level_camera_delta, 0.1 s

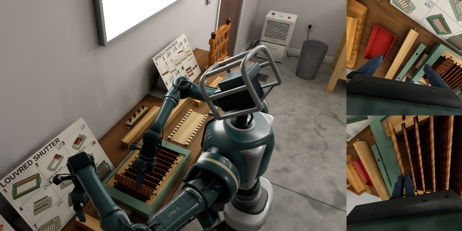R -121 1003 782, -26 87 -42, 40 50 77, 6. L -269 889 604, 0 100 0, 21 0 98, 110. Base. Camera 1075, 2 63 78, 100 -3 0

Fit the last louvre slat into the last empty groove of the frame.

R499502499500500500494 L500500500 B500500500
